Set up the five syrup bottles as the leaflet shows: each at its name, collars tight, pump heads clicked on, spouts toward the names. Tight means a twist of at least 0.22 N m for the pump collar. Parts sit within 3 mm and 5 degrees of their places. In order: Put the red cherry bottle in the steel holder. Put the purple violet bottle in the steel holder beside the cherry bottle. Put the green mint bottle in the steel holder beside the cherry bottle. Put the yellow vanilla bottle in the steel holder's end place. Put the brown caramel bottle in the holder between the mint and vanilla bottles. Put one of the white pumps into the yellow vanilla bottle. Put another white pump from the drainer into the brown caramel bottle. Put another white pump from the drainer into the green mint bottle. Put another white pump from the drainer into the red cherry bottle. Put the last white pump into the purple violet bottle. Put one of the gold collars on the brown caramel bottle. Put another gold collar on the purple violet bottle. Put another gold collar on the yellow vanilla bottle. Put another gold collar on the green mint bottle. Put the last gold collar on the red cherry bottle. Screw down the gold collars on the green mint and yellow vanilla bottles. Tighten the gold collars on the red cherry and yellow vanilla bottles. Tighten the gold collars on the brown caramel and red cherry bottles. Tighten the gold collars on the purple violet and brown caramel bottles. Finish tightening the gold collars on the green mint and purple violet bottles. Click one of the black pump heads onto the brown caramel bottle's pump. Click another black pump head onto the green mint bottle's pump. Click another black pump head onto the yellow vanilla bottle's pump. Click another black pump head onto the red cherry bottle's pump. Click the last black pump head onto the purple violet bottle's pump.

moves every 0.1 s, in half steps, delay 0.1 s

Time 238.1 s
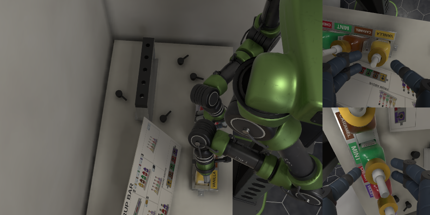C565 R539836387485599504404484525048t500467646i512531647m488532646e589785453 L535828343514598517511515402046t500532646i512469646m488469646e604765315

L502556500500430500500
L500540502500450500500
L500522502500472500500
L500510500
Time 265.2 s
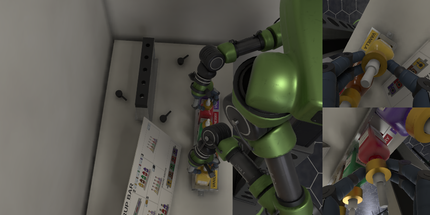C565 R540838409525596484580489560031t500477644i512524646m488525646e620776460 L534838344520597491409515462031t500524645i512474646m488476646e587760288

Lt500491497i500511497m500507498
Rt500503499i500498499m500497499 Lt500495499i500505499m500503499
Rt500501500i500499500m500500501 Lt500501500i500499500m500499500
R500500498500478500500t500499500i500501500m500501500 L500498498500474500500t500502500i500498500m500498500
R500500498500440500500t500498500i500503500m500502500 L500500496500430500500t500503500i500497500m500497500
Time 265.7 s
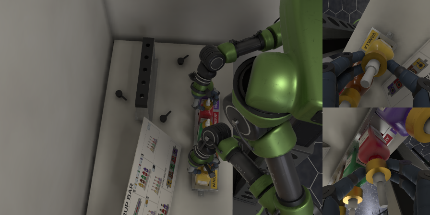C565 R540837409525596485578489561033t500475645i512525646m488526647e620776460 L534838344521597491410515459034t500525645i512473647m488475646e588760288

R500500496500400500500t500497500m500503500 L500500496500390500500t500503500
R500500496500374500500 L500500496500368500500
R500500496500362500500m500501500 L500498498500362500500
R500500496498356498500 L502498498500360500500t500501500m500499500
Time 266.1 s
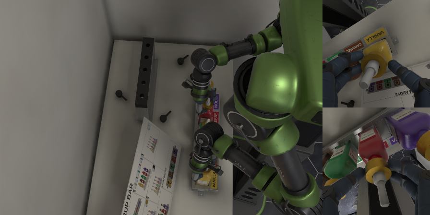C565 R540838409528596503526489596038t500473645i512527646m488529647e609781456 L534838343521598507456516412039t500528645i512471647m488473646e597764303

R502498496498356498500t500499500 L504500498498360500500t500501500
R504498496500356498500t500498500i500501501 L504500498498360498500t500502500
R506498496500382498500 L504500498498386498500
R504500498500426498500 L504500498500430498500
